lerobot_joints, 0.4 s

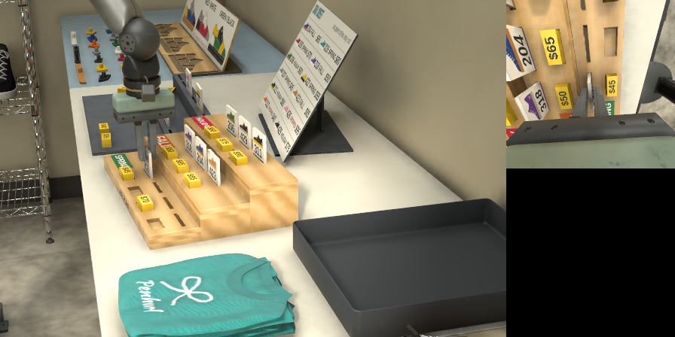R joints 14 49 -17 94 20 40 42, 540 -245 68, 0 0 -100, -99 -11 0, 10. Torso joints 577. Base. Camera 403 -1795 612, 20 91 -35, 97 -23 -2
{"j1.pos": 14.2, "j2.pos": 49.5, "j3.pos": -16.8, "j4.pos": 94.3, "j5.pos": 20.4, "j6.pos": 39.5, "j7.pos": 42.3, "grip.pos": 9, "t1.pos": 577.4, "forward.pos": 0.0, "left.pos": 0.0, "turn_left.pos": 0.0}

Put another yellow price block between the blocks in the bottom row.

{"j1.pos": 12.5, "j2.pos": 46.2, "j3.pos": -17.5, "j4.pos": 95.6, "j5.pos": 19.4, "j6.pos": 41.5, "j7.pos": 43.0, "grip.pos": 14, "t1.pos": 577.4, "forward.pos": 0.0, "left.pos": 0.0, "turn_left.pos": 0.0}
